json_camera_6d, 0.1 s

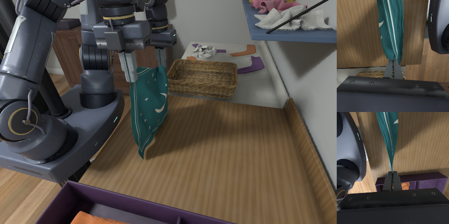R -91 -89 445, 7 80 59, 96 10 -25, 2. L -23 -178 674, 8 78 62, -90 -20 38, 2. Base. Camera 515, -4 -78 -62
{"right": {"position": [-0.091, -0.089, 0.445], "rotation": [0.266, -0.587, 0.765, 0.962, 0.104, -0.254], "gripper": 0.002}, "left": {"position": [-0.023, -0.178, 0.674], "rotation": [-0.421, 0.587, -0.692, -0.904, -0.202, 0.378], "gripper": 0.002}, "base": [0.000, 0.000, 0.000]}

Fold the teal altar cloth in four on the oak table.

{"right": {"position": [-0.082, -0.066, 0.439], "rotation": [0.265, -0.602, 0.753, 0.963, 0.120, -0.242], "gripper": 0.000}, "left": {"position": [-0.013, -0.161, 0.666], "rotation": [-0.413, 0.582, -0.700, -0.909, -0.219, 0.354], "gripper": 0.002}, "base": [0.000, 0.000, 0.000]}
